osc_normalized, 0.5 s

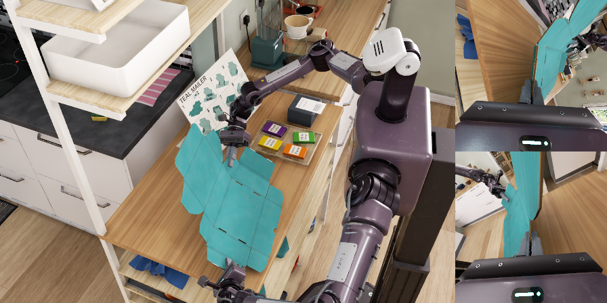R 541 -121 164, 0 86 -51, 91 -21 -35, 2. L 452 233 90, 32 -86 -39, -45 -50 74, 2. Base. Camera 176 1000 1374, 22 -68 -70, -96 -27 -5

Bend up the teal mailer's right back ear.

[0.037, -0.007, -0.199, 0.050, -0.521, 0.253, 1.00, 0.084, 0.002, -0.129, 0.002, 0.259, -0.013, 0.99, 0.000, 0.000, 0.000]
